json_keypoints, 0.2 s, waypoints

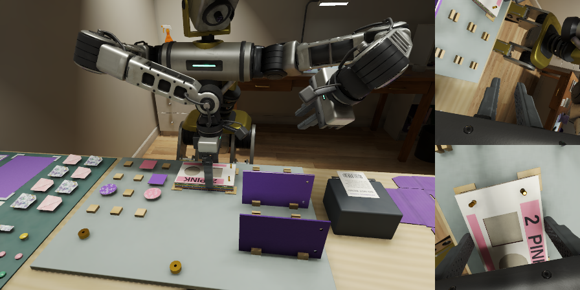R 340 62 38, 0 0 -100, 100 5 0, 99. L 336 283 207, -58 -38 -72, -71 -19 67, 22. Base. Camera 896 184 445, -85 -16 -49, -17 98 -2
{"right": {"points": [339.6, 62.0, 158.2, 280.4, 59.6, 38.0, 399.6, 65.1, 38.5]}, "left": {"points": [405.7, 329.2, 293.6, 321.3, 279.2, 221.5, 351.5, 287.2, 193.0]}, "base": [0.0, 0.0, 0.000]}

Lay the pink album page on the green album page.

{"right": {"points": [339.6, 62.1, 158.4, 275.0, 59.4, 38.2, 404.9, 65.4, 38.6]}}
